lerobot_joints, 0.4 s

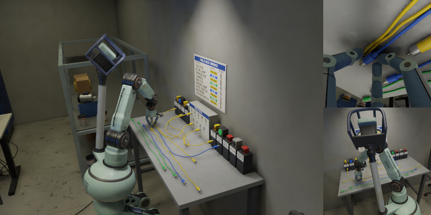R joints -37 13 111 6 36 -156, 346 319 19, 3 25 -97, -99 -11 -6, 20, tips 0 -34 147, 9 5 147, -9 5 147. Torso joints 149. Base. Camera -449 -1506 937, 41 84 -37, 88 -46 -7
{"j1.pos": -36.7, "j2.pos": 13.4, "j3.pos": 111.4, "j4.pos": 6.5, "j5.pos": 36.2, "j6.pos": -155.9, "grip.pos": 14, "thumb_x.pos": 0.0, "thumb_y.pos": -34.3, "thumb_z.pos": 146.7, "index_x.pos": 8.7, "index_y.pos": 4.5, "index_z.pos": 146.6, "middle_x.pos": -8.9, "middle_y.pos": 4.8, "middle_z.pos": 146.8, "t1.pos": 148.8, "forward.pos": 0.0, "left.pos": 0.0, "turn_left.pos": 0.0}

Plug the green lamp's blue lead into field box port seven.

{"j1.pos": -36.4, "j2.pos": 14.3, "j3.pos": 111.1, "j4.pos": 6.7, "j5.pos": 35.5, "j6.pos": -156.5, "grip.pos": 14, "thumb_x.pos": 0.0, "thumb_y.pos": -34.3, "thumb_z.pos": 146.8, "index_x.pos": 8.7, "index_y.pos": 4.6, "index_z.pos": 146.6, "middle_x.pos": -8.9, "middle_y.pos": 4.9, "middle_z.pos": 146.8, "t1.pos": 148.8, "forward.pos": -0.1, "left.pos": 0.0, "turn_left.pos": 0.0}
